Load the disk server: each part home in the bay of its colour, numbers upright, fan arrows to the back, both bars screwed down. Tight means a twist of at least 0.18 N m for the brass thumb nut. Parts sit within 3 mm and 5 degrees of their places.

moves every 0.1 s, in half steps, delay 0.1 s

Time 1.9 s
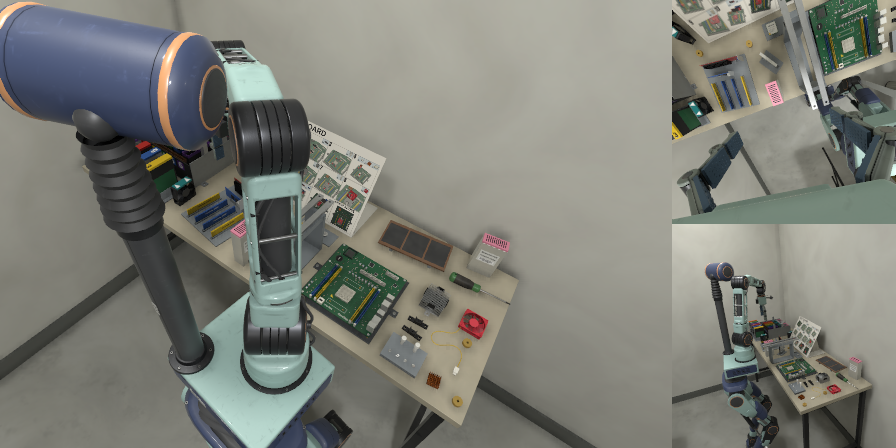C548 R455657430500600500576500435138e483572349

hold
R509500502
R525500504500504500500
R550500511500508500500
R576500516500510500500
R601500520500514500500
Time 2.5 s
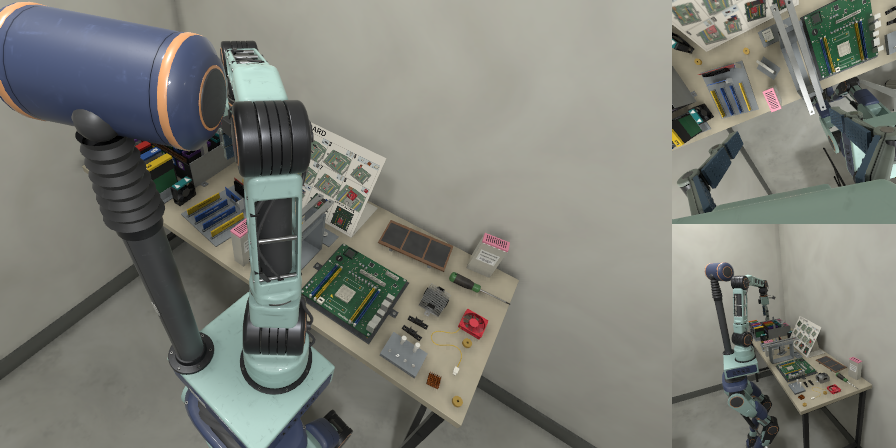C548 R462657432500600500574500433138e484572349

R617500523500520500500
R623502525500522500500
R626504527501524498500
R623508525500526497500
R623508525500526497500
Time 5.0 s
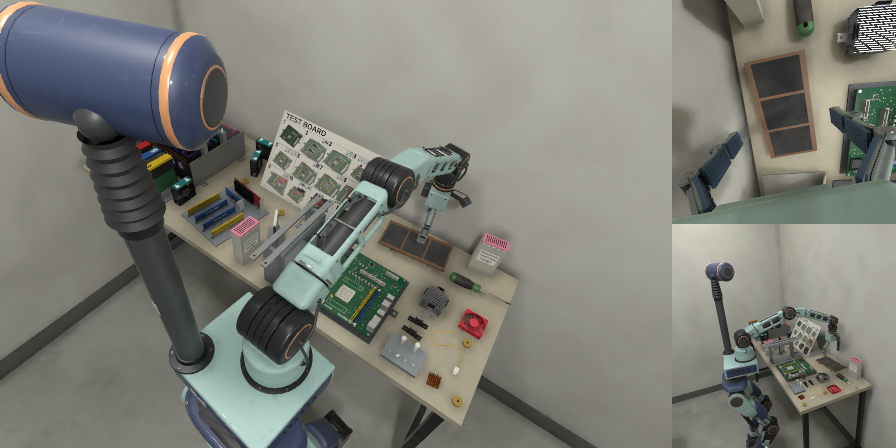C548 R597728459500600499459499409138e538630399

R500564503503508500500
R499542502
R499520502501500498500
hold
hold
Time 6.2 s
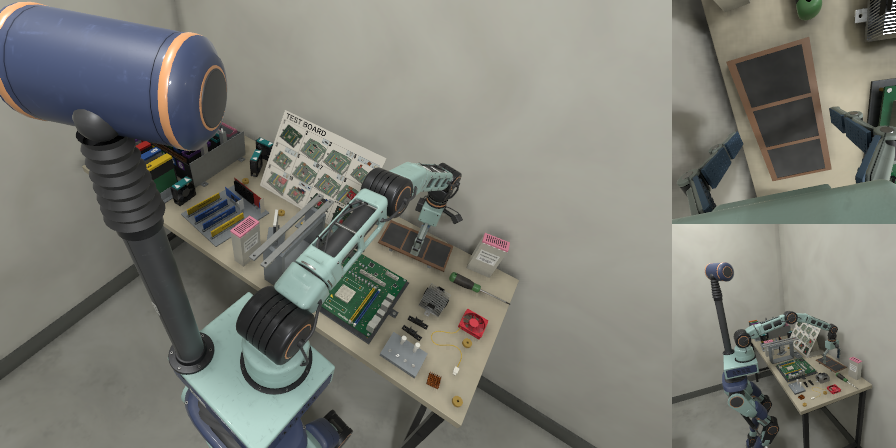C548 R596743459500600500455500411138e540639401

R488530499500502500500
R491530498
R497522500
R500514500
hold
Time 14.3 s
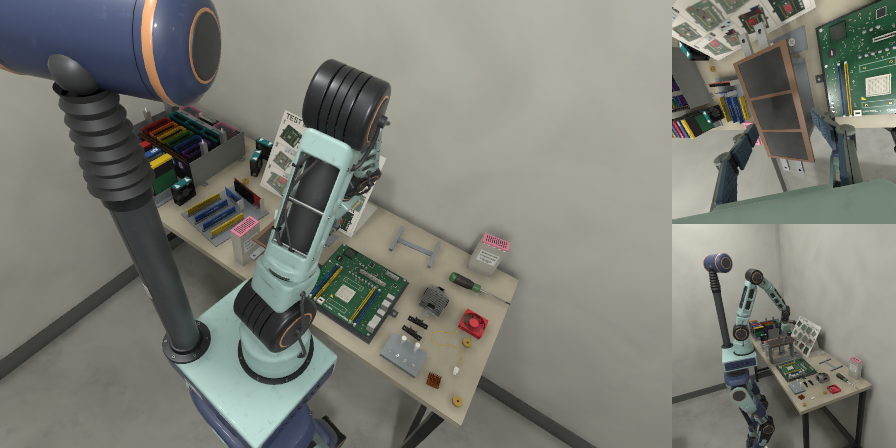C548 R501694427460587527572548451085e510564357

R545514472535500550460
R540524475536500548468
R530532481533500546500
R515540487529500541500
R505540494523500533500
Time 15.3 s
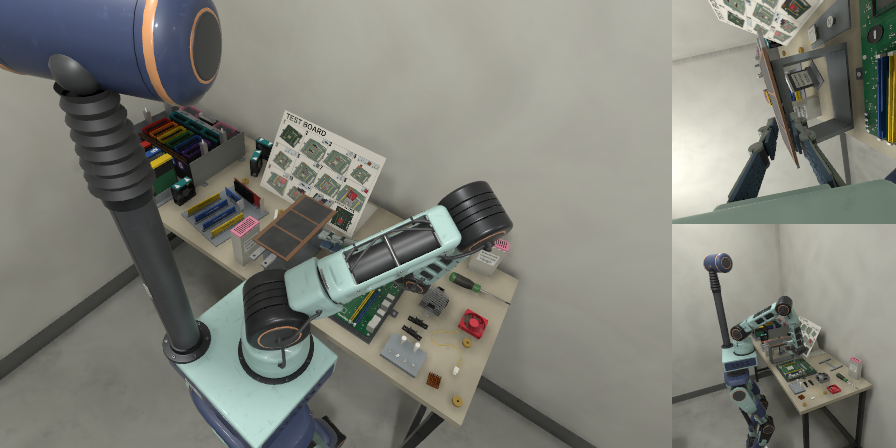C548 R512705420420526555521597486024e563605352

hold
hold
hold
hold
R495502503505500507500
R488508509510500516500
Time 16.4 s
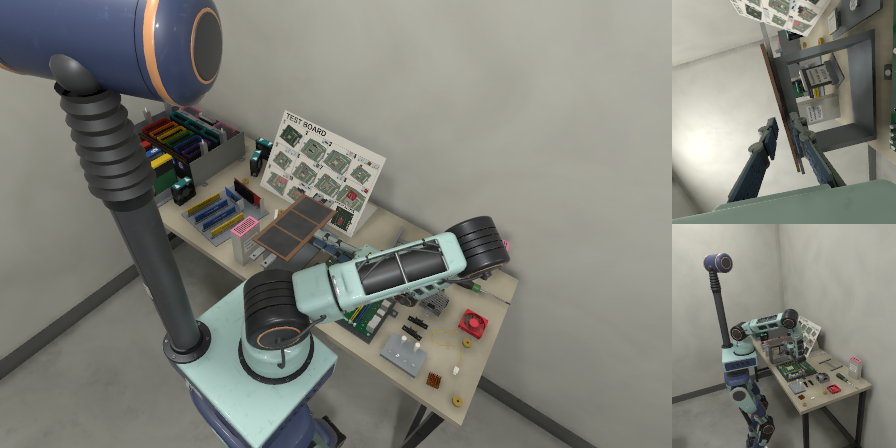C548 R508707423417502556501600499024e571624353

R482500514500502500476
hold
R497500500
hold
R500500500
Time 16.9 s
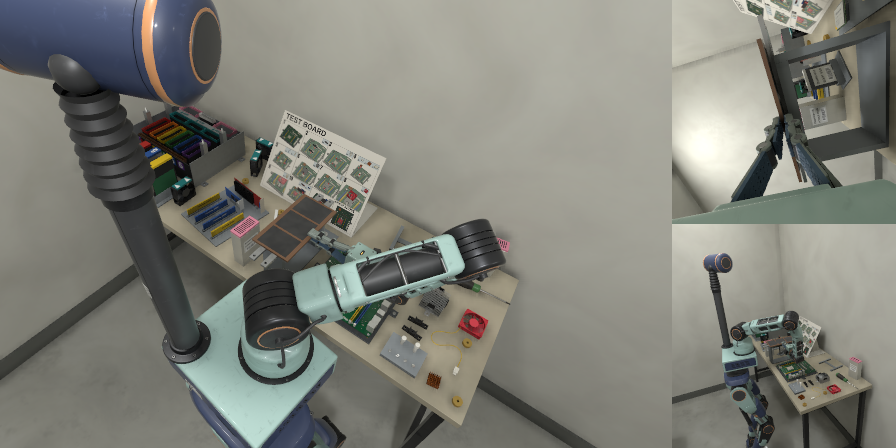C548 R504708425418500557500600500005e571626354

hold
hold
hold
R502488501498500496500
R503476500495498493500e485452503
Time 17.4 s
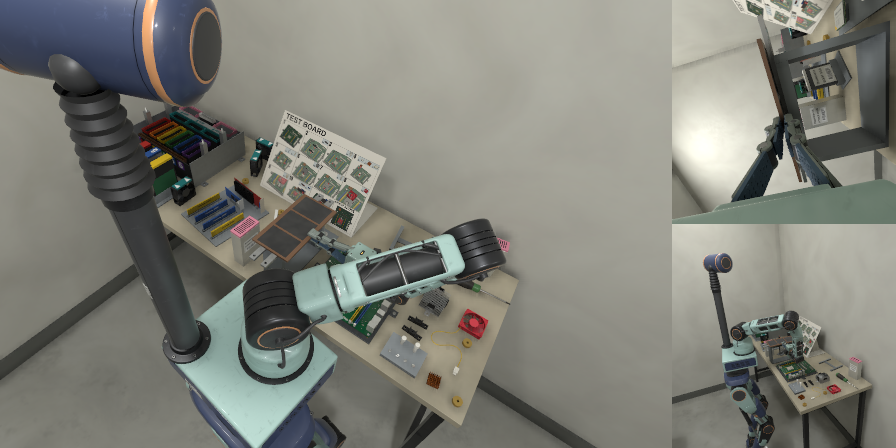C548 R504708425418500557500600500005e571626354

R508458496490498487500e469416504
R514442495488500480500e454384487
R523426493482500471500e428354475
R532422492477498464500e399344477
R540426498474494462500
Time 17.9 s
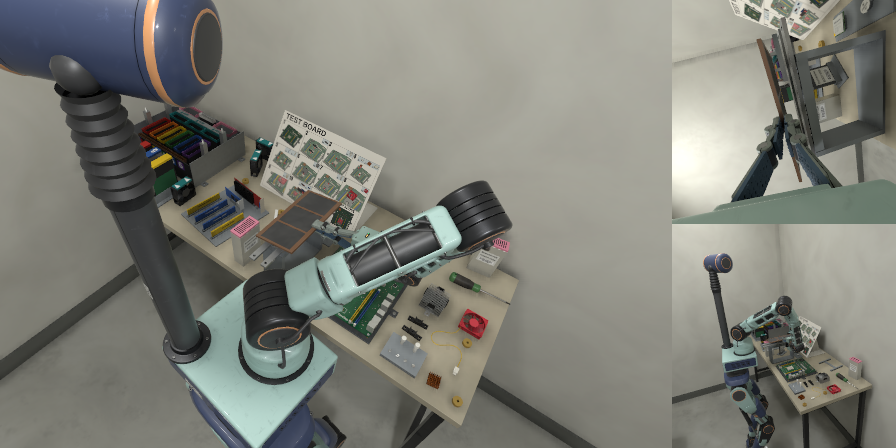C548 R507695425419521555517598488005e560600351

R545432505474490462500
R548440510477484462500
R550446514478478460500
R549454515480476461500
R550458517482474461500
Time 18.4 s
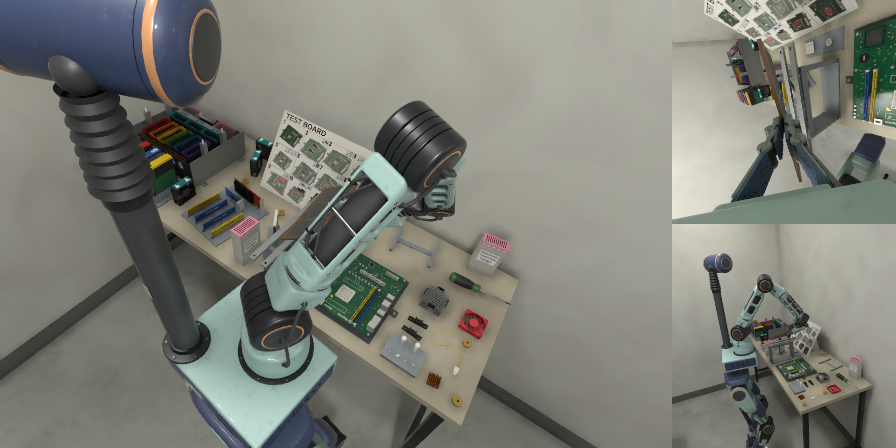C548 R520677425430562536555579472005e530572352

R549466515485472460500
R547472514488470460500
R548478510490468461500
R551482507492468461500
R556486500495466461500
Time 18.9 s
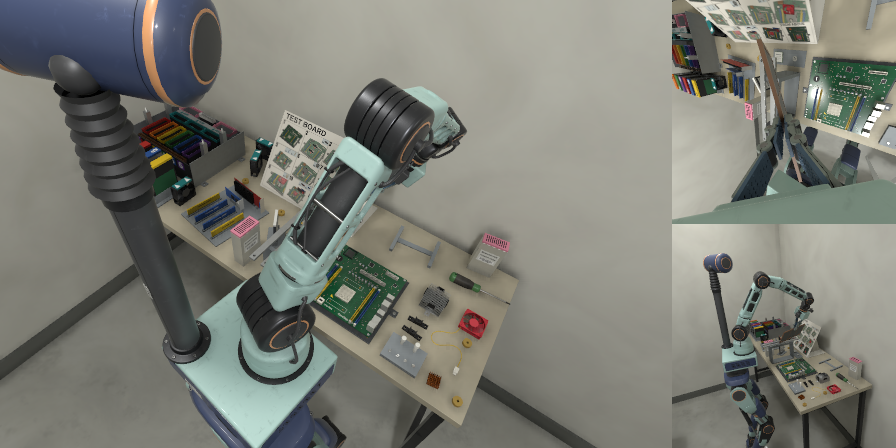C548 R533668429453588509586548482005e521569357

R556490493498466463500
R567494486501466463500
R577498479502466461500
R581504474505472468500
R585506473504476475500
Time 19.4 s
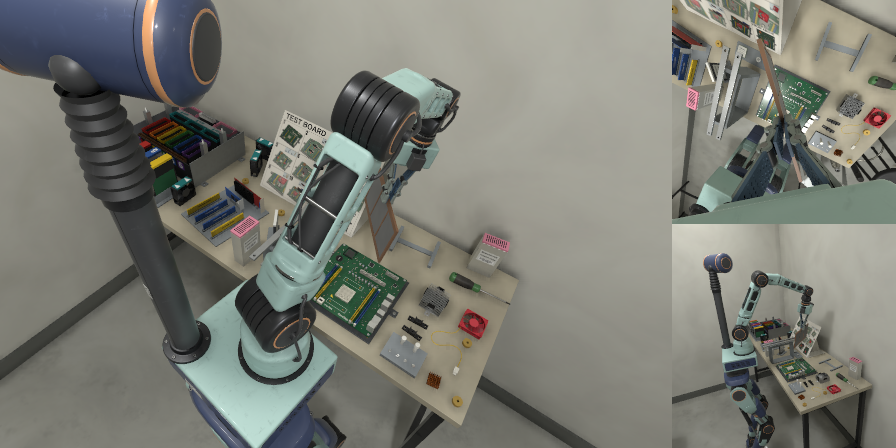C548 R551665427487599498598513512005e516567358

R577508474502484484500
R560506481502492491500
R541504489
R523504493500498500500
R510502497
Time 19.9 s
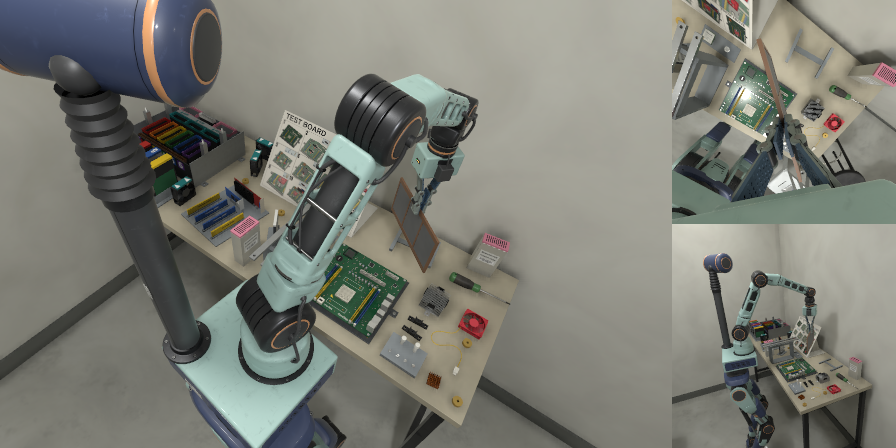C548 R569667421500600500597500525005e519567356

R503500500
hold
hold
hold
B500503502
B501508505
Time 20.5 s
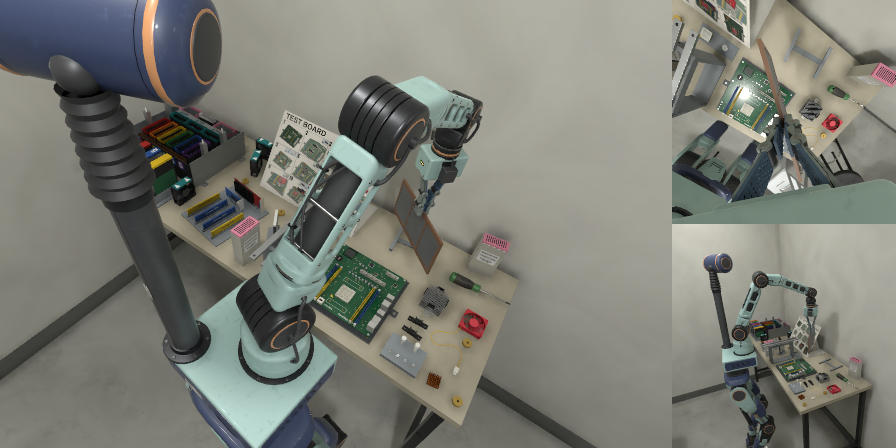C548 R571667421500600500597500526005e520568356

R499498502498500499500 B501512508
B501516510
B501519513
B501523515
B501526517
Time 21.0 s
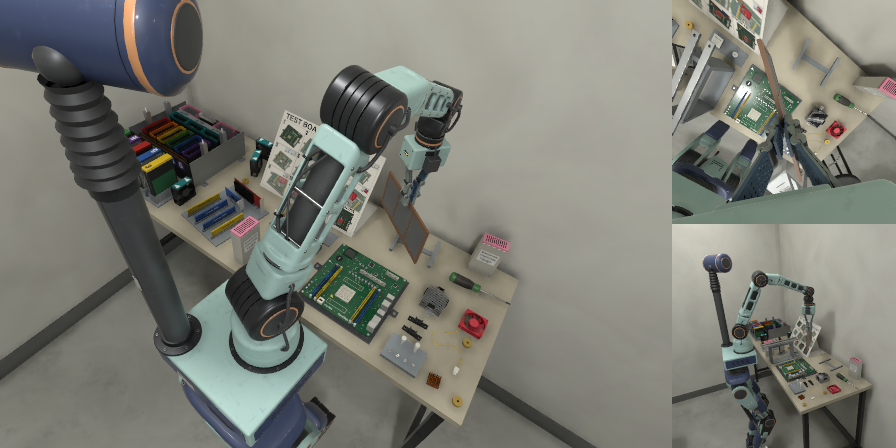C548 R561667430500600500595500530005e513568362

B502528519
B502531521
B502534522
B502536523
B502536524
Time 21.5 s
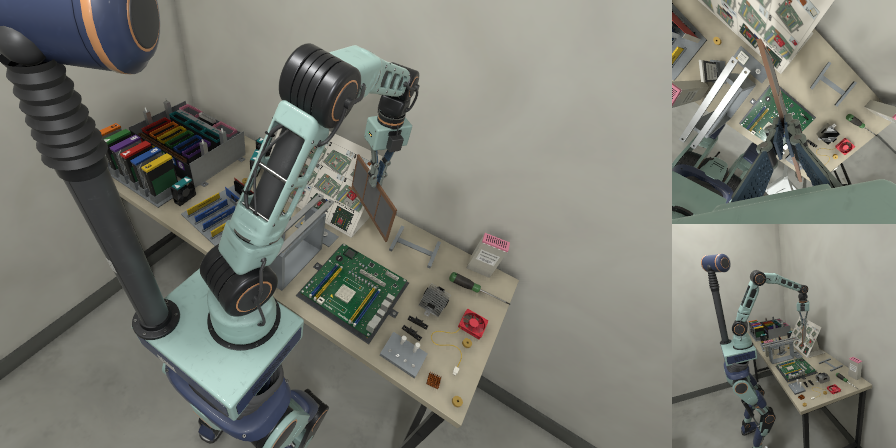C548 R540667447500600500593500537005e498568376

B501537524
B501537524
B502538525
B502537525
B502535524
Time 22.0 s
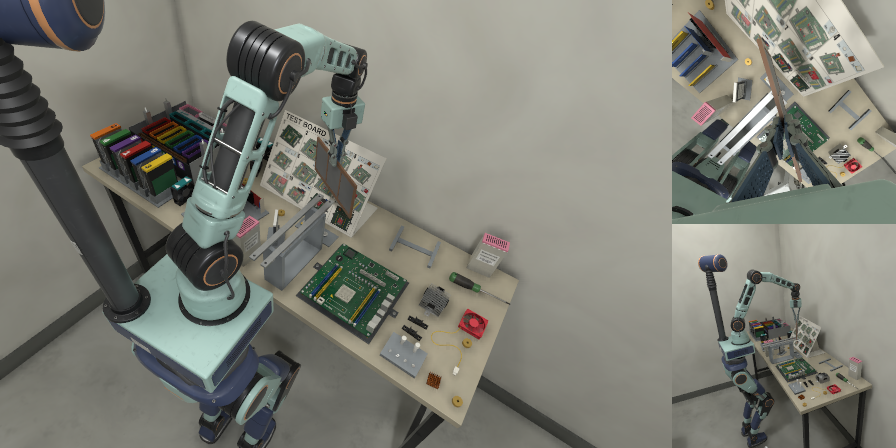C548 R513667466500600500589500546005e478568391

B502534522
B502532521
B501531520
B501528518
B501525516
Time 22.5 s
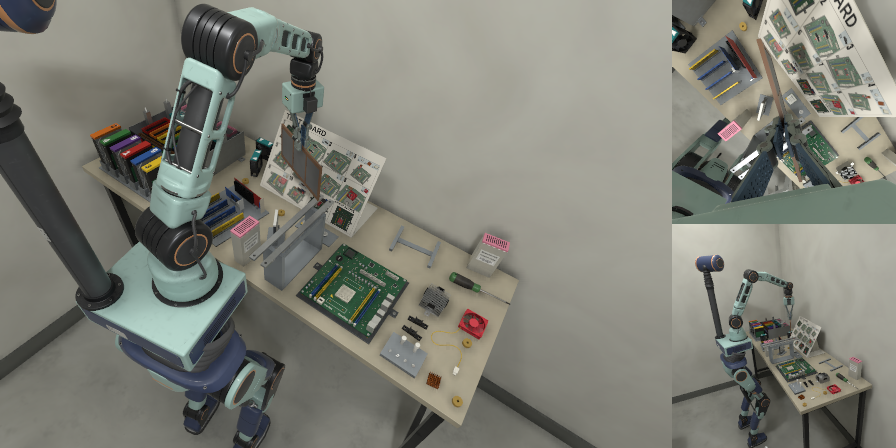C548 R487667480500600500585500553005e459568403

B502521514
B501518513
B501515510
B501511507
B501507504
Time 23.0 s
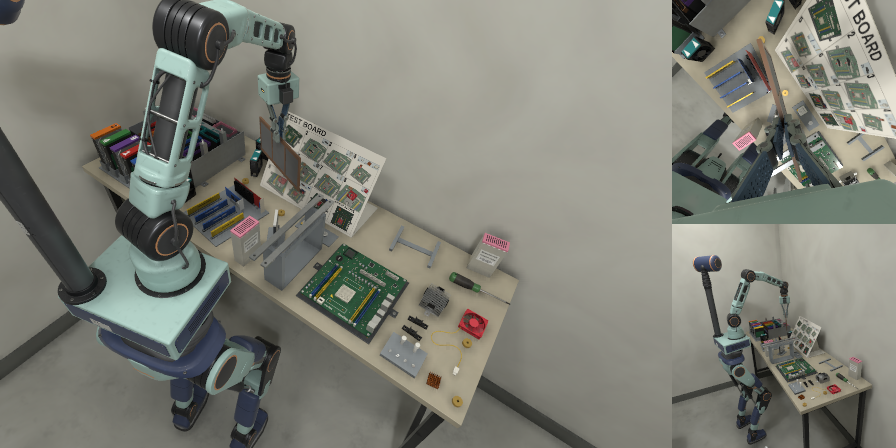C548 R472667487501600500582500557005e446568409

hold
B501502502
B502505505
B505511508
B507515510
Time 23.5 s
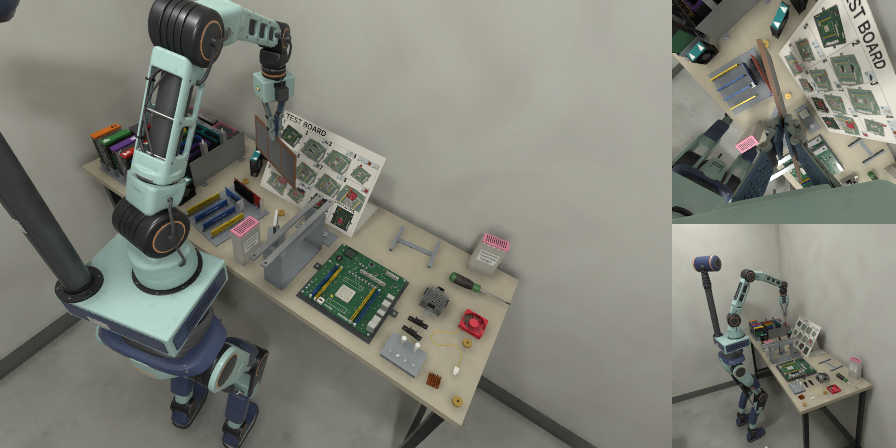C548 R469667490500600500581500558005e444568411

B508519513
B510523516
B511526519
B513529521
B514532523
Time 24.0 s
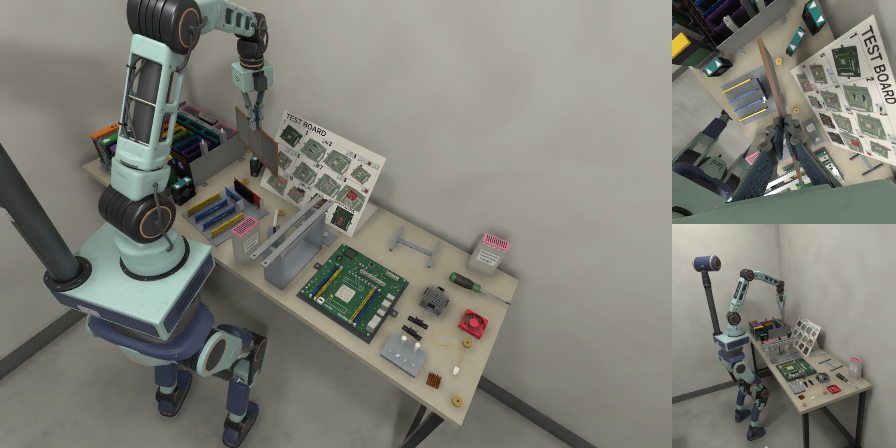C548 R452667501500600500578500563005e432568420

B515535525
B515536526
B515536526
R501500498 B516538527
B516538527
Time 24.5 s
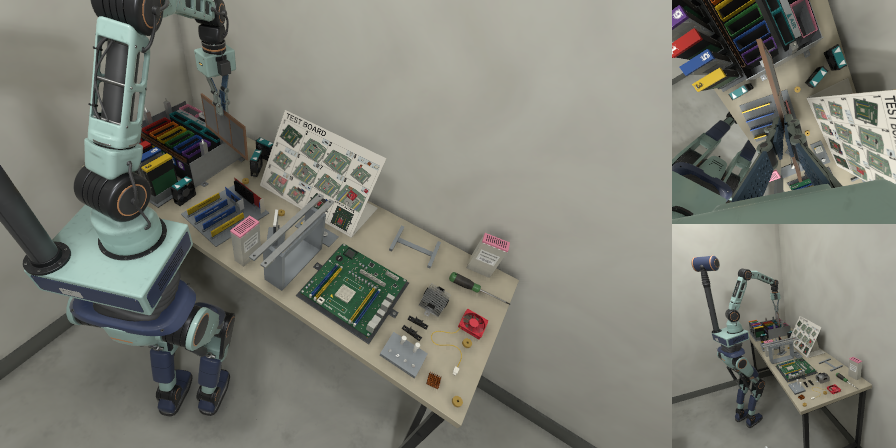C548 R423667518500600500571500570005e412568435

B516537527
B516536526
B515535525
B514533523
B513530522
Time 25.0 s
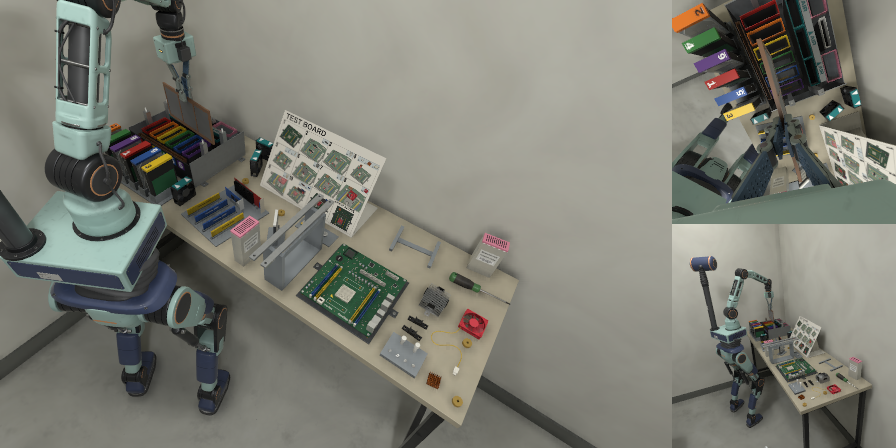C548 R391667532501600500564500577005e389568449

B512528520
B511525518
B510521515
B508518513
B506514510
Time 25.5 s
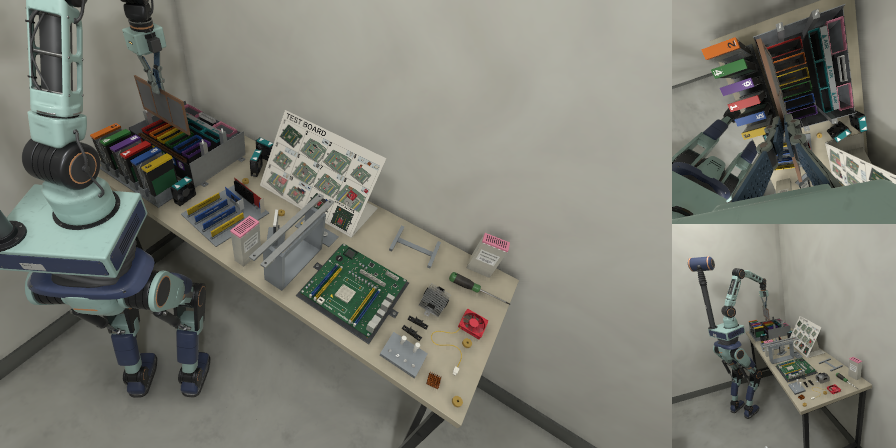C548 R369667540501600500558500581005e371568457

B504510507
B502505504
hold
hold
R497514498
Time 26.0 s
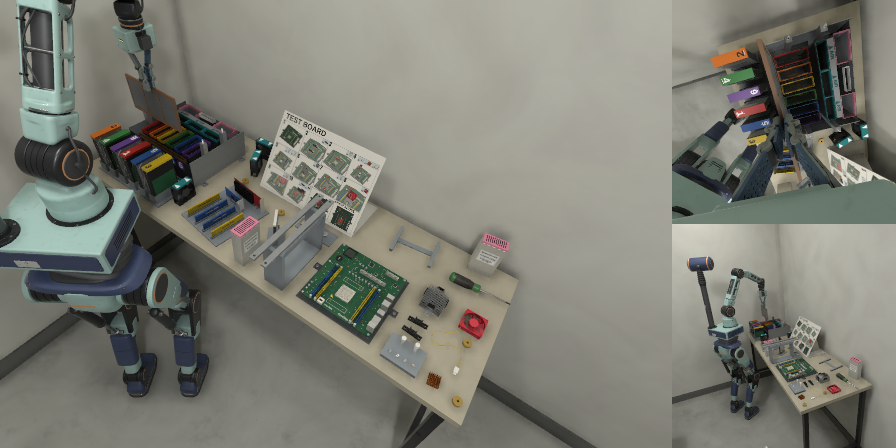C548 R363667542500600500557500582005e365568459

R491532495
R487554495502498501500
R485572493
R487576495
R492566497
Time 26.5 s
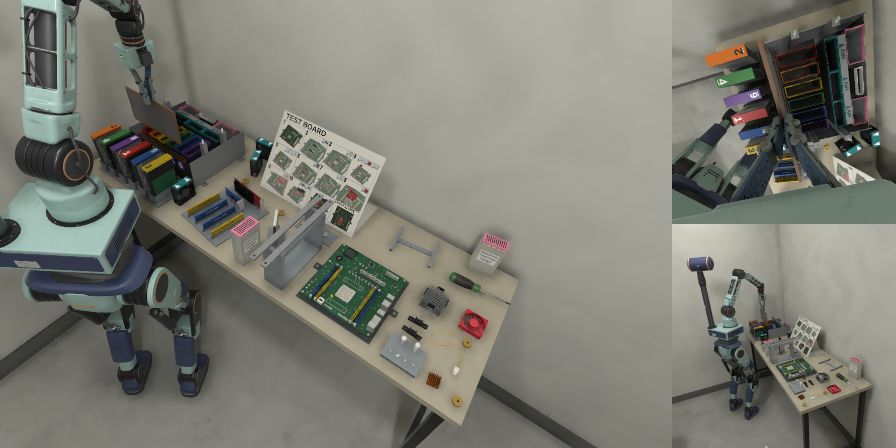C548 R360681540500600500556500583005e365569462

R497550498
R500530500
R500512500
hold
hold
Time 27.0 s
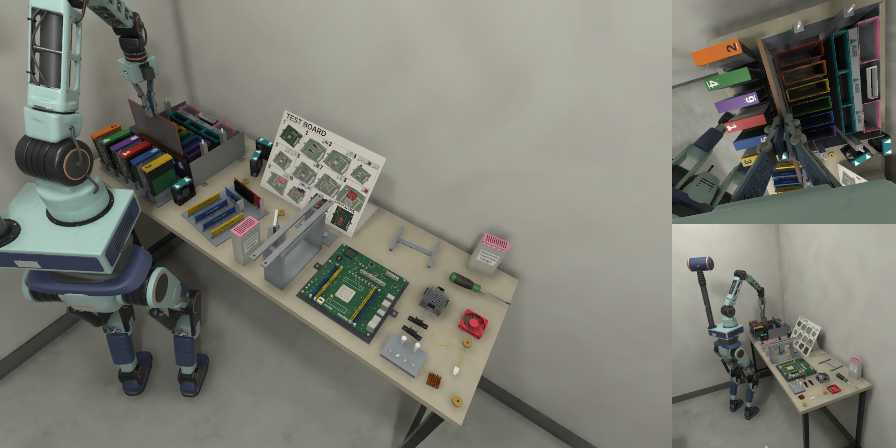C548 R359690540500600501556500583005e366572467

R500500500
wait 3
R504506498
R507514498
R507522498
R503526500
